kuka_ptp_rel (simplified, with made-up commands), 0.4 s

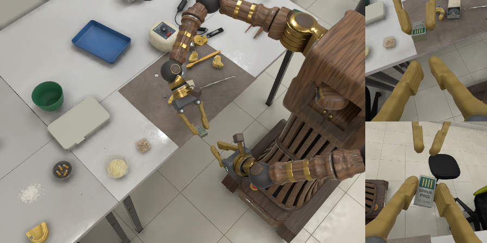R joints 98 76 72 101 150 52 -79, 465 -274 172, 20 84 -50, 97 -24 -1, 25. L joints 119 -8 38 76 41 -37 73, 477 -181 174, -11 -81 -57, -99 13 0, 11. Torso joints 322. Camera 912 74 1272, -34 -33 -88, -70 71 1

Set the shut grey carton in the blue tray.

R: PTP_REL {A1 3.32, A2 10.91, A3 -1.12, A4 4.01, A5 -7.77, A6 -4.89, A7 12.26}
R: GRIP(21.7)
L: PTP_REL {A1 3.20, A2 5.86, A3 -1.70, A4 4.55, A5 -1.30, A6 -2.58, A7 -1.41}
L: GRIP(50.1)
